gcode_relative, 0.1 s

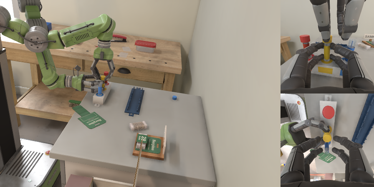R 561 -37 121, 2 -11 -99, 100 8 1, 32, tips 18 -23 147, 18 24 147, -18 21 146, -18 -21 146. L 556 -22 68, 99 17 0, 17 -99 0, 12, tips 18 13 146, 18 -15 146, -18 -14 146, -18 13 146. Base. Camera 841 -1114 679, -7 87 -50, 98 14 11

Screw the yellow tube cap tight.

T1 G91 G1 X3.4 Y1.1 Z1.5 A0.1 B0.0 C12.2 S31.2
T2 G91 G1 X0.0 Y0.0 Z0.0 A0.0 B0.0 C0.0 S0.0
